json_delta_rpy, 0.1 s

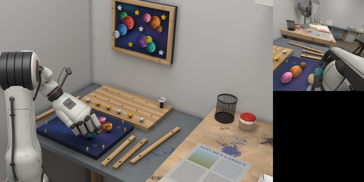R 493 121 62, 37 -13 -92, -17 -98 6, 28, tips 23 32 155, 23 102 157, 9 62 105, -14 57 92, -31 55 84. Base. Camera -470 -688 886, 75 47 -46, 55 -84 3

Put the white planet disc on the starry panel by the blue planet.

{"arm": {"position": {"x": 18.2, "y": -4.9, "z": 6.1}, "rotation": {"roll": 0.0, "pitch": 0.3, "yaw": 1.7}, "thumb": {"thumb_x": 0.0, "thumb_y": 1.4, "thumb_z": 0.0}}}
